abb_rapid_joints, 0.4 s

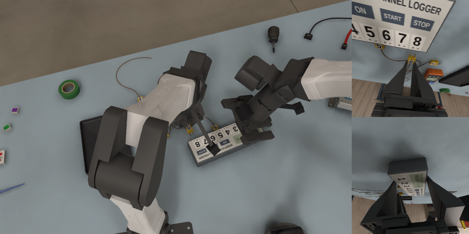R joints 49 17 108 34 69 -52, 300 18 881, -4 50 -87, -97 -24 -9, 75. L joints 28 4 120 40 104 39, 340 167 884, 35 9 -93, -23 97 1, 15. Camera -81 196 1670, 50 0 -87, -14 -99 -8
T_ROB_R: MoveAbsJ [48.8,16.5,108.1,33.5,68.8,-52.3], vmax, fine, tool0;
T_ROB_R: g_MoveTo 74.8;
T_ROB_L: MoveAbsJ [27.9,4.0,120.3,39.8,103.9,39.3], vmax, fine, tool0;
T_ROB_L: g_MoveTo 14.8;

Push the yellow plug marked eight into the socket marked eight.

T_ROB_R: MoveAbsJ [47.4,20.0,104.1,38.0,65.5,-52.2], vmax, fine, tool0;
T_ROB_R: g_MoveTo 68.6;
T_ROB_L: MoveAbsJ [28.5,3.3,121.3,39.6,104.0,39.9], vmax, fine, tool0;
T_ROB_L: g_MoveTo 4.8;
